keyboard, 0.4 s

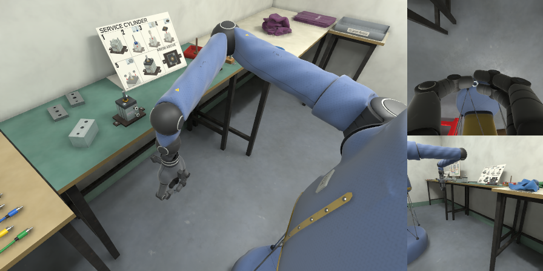R -87 743 465, 0 100 0, 57 0 82, 2, tips 0 -14 159, 15 6 159, -15 13 161. Base. Camera 1420, 3 69 72, 100 -4 0

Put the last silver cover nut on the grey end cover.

> r83 s1 q3 x2
